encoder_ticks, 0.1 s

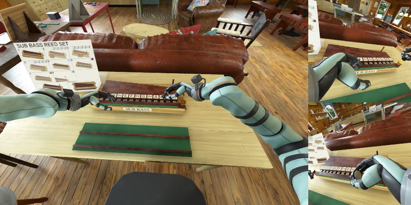R joints 46 47 -31 126 75 -74 119, 466 -33 986, -10 85 -52, 96 -5 -26, 25, tips 13 20 104, 20 57 105, 5 57 106. L joints 62 102 -72 134 89 -13 84, 420 205 965, -6 -83 -55, -97 -9 24, 45, tips 13 -11 104, 20 -68 105, 6 -68 105. Torso joints 215. Base. Camera 157 5 1330, 61 4 -79, 6 -100 -1
2576,2579,1694,3480,2901,1204,3405,25,13,20,104,20,57,105,5,57,106,2752,3208,1230,3568,3056,1901,3001,45,13,-11,104,20,-68,105,6,-68,105,215,0,0,2048

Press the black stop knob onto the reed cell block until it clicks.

2647,2600,1671,3431,2959,1168,3336,10,14,35,101,19,49,103,5,48,103,2767,3250,1233,3550,3209,1844,2799,45,13,-11,104,20,-68,105,6,-68,105,215,0,0,2048
